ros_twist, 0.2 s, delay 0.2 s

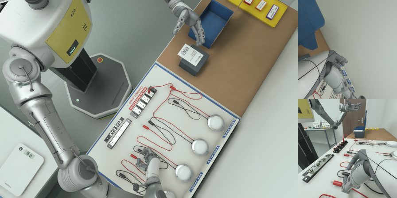R 574 -329 37, -61 5 -79, 7 100 0, 12, tips 16 31 122, 18 71 124, 7 47 80, -11 43 71. L 546 187 329, 30 -95 9, -90 -25 35, 104, tips 9 10 133, 25 -112 135, 6 -113 135, -11 -113 131. Base. Camera 568 -260 1093, -7 19 -98, 90 43 2

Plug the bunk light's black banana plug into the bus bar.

right_twist: {linear: {x: -0.010, y: 0.033, z: -0.068}, angular: {x: -0.04, y: -0.01, z: -0.04}}
right_gripper: {position: 0.012}
right_thumb: {thumb_x: 0.000, thumb_y: 0.000, thumb_z: 0.000}
right_index: {index_x: 0.000, index_y: 0.000, index_z: 0.000}
right_middle: {middle_x: 0.000, middle_y: 0.000, middle_z: 0.000}
right_ring: {ring_x: 0.000, ring_y: 0.000, ring_z: 0.000}
left_twist: {linear: {x: 0.000, y: 0.000, z: 0.000}, angular: {x: 0.00, y: 0.00, z: 0.00}}
left_gripper: {position: 0.104}
left_thumb: {thumb_x: 0.000, thumb_y: 0.000, thumb_z: 0.000}
left_index: {index_x: 0.000, index_y: 0.000, index_z: 0.000}
left_middle: {middle_x: 0.000, middle_y: 0.000, middle_z: 0.000}
left_ring: {ring_x: 0.000, ring_y: 0.000, ring_z: 0.000}
cmd_vel: {linear: {x: 0.000, y: 0.000}, angular: {z: 0.00}}
